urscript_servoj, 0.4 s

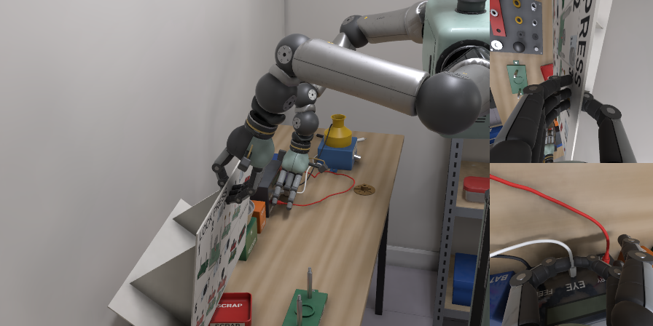R joints 68 51 -105 104 -46 -24 54, 480 -220 36, 22 14 -97, 16 97 17, 0, tips 0 -9 127, 23 78 145, 0 8 132, -23 77 145. L joints 138 73 -126 110 -74 4 -61, 544 421 401, 41 -5 -91, 90 -11 42, 0, tips 0 9 144, 23 -7 146, 0 -7 146, -23 -7 146. Torso joints 849. Base. Camera 336 1607 1056, 13 -89 -44, -99 -13 -4
servoj([1.1868, 0.8872, -1.8261, 1.8091, -0.8045, -0.4213, 0.9391]) # right
rq_move(255) # right
set_thumb([0.000, -0.009, 0.127]) # right
set_index([0.023, 0.078, 0.145]) # right
set_middle([0.000, 0.008, 0.132]) # right
set_ring([-0.023, 0.077, 0.145]) # right
servoj([2.4053, 1.2665, -2.1919, 1.9203, -1.2878, 0.0780, -1.0578]) # left
rq_move(255) # left
set_thumb([0.000, 0.009, 0.144]) # left
set_index([0.023, -0.007, 0.146]) # left
set_middle([0.000, -0.007, 0.146]) # left
set_ring([-0.023, -0.007, 0.146]) # left
set_torso([0.849])
set_base([0.000, 0.000, 0.0000])

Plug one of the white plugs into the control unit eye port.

servoj([1.1999, 0.8632, -1.8069, 1.7316, -0.7942, -0.3915, 0.9166]) # right
rq_move(254) # right
set_thumb([0.000, 0.006, 0.117]) # right
set_index([0.023, 0.077, 0.145]) # right
set_middle([0.000, -0.019, 0.109]) # right
servoj([2.3978, 1.2589, -2.1933, 1.9121, -1.2774, 0.0769, -1.0586]) # left
set_thumb([0.000, -0.015, 0.129]) # left
set_index([0.023, 0.005, 0.140]) # left
set_middle([0.000, 0.005, 0.140]) # left
set_ring([-0.023, 0.005, 0.140]) # left
set_base([0.000, 0.000, -0.0001])
